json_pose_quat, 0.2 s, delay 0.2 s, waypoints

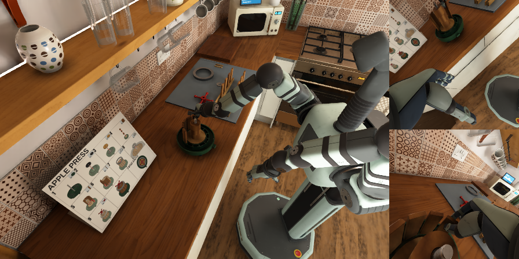R 543 -343 134, 32 -10 -94, -5 -100 8, 1, tips 13 28 105, 14 46 106, 5 38 53, -9 36 47. L 304 55 161, -40 5 -92, -80 47 37, 81, tips 13 10 103, 18 -89 104, 3 -89 105, -11 -90 102. Base. Camera 609 457 941, -5 -66 -75, -100 9 -1
{"right": {"position": [0.543, -0.343, 0.134], "rotation": [0.045, 0.986, -0.020, 0.161], "gripper": 0.001, "thumb": [0.013, 0.028, 0.105], "index": [0.014, 0.046, 0.106], "middle": [0.005, 0.038, 0.053], "ring": [-0.009, 0.036, 0.047]}, "left": {"position": [0.304, 0.055, 0.161], "rotation": [0.160, 0.499, -0.842, -0.126], "gripper": 0.081, "thumb": [0.013, 0.010, 0.103], "index": [0.018, -0.089, 0.104], "middle": [0.003, -0.089, 0.105], "ring": [-0.011, -0.090, 0.102]}, "base": [0.000, 0.000, 0.000]}

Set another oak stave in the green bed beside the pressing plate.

{"right": {"rotation": [0.041, 0.986, -0.020, 0.162], "gripper": 0.000, "thumb": [0.013, 0.031, 0.104], "index": [0.014, 0.043, 0.105], "middle": [0.005, 0.037, 0.053]}, "left": {"position": [0.304, 0.054, 0.161], "rotation": [0.157, 0.501, -0.842, -0.125]}}
